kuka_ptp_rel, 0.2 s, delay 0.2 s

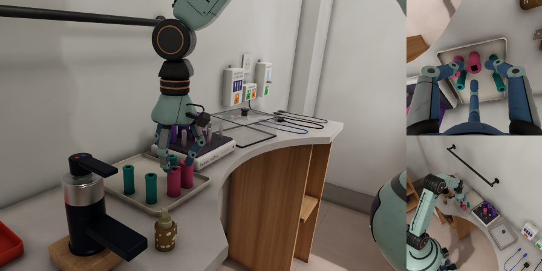R joints -31 34 101 -6 38 -20, 420 265 88, 0 0 -100, 56 83 0, 45, tips 0 -30 146, 27 16 146, -26 15 147. Torso joints 284. Base. Camera -18 639 350, 65 -69 -33, -72 -70 4

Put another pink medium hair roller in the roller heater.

PTP_REL {A1 0.06, A2 0.83, A3 -0.03, A4 -0.10, A5 -0.81, A6 0.07}
GRIP(30.1)
SET_thumb({thumb_x 0.0, thumb_y 3.2, thumb_z 0.0})
SET_index({index_x -1.7, index_y -0.7, index_z 0.0})
SET_middle({middle_x 3.2, middle_y -1.8, middle_z 0.0})
